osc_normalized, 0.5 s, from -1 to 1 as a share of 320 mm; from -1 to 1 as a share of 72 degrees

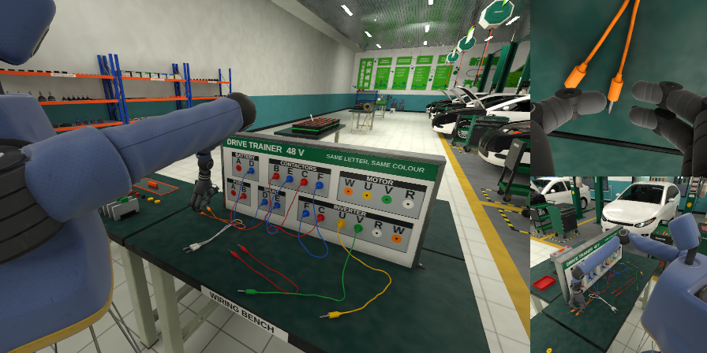R 584 443 40, -10 14 -98, -82 -57 0, 24, tips 0 -24 159, 15 22 160, -15 23 160. Base. Camera 221 -688 642, 53 78 -34, 83 -56 1

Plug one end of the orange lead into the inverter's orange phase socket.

[0.001, 0.011, -0.075, 0.006, 0.000, -0.040, 0.68, 0.000, 0.000, 0.000, 0.000, 0.000, 0.000, 0.000, 0.000, 0.000, 0.000, 0.000, 0.000]
